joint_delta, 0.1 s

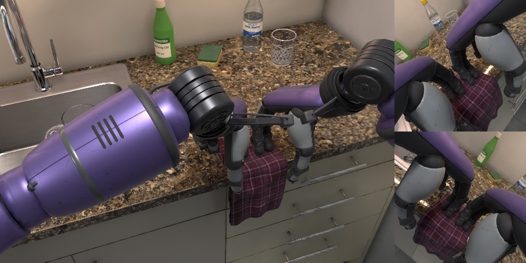R joints 31 16 -35 111 23 -90 31, 711 -95 32, -8 11 -99, 96 26 -5, 86, tips 26 26 218, 41 138 219, 11 138 220, -17 70 116, -37 68 104. L joints 57 25 -71 106 36 -76 60, 712 7 31, -8 -11 -99, -96 29 5, 86, tips 26 -26 218, 41 -138 219, 11 -139 219, -17 -70 116, -37 -68 104. Torso joints 587. Camera 113 202 713, 73 -13 -67, -21 -98 -4

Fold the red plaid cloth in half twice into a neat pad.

R502499501494506496499501t500500500i500499500m500501500r500500500l500500500 L501498500493510500495501t500500500i500500500m501500501r500500500l500500500
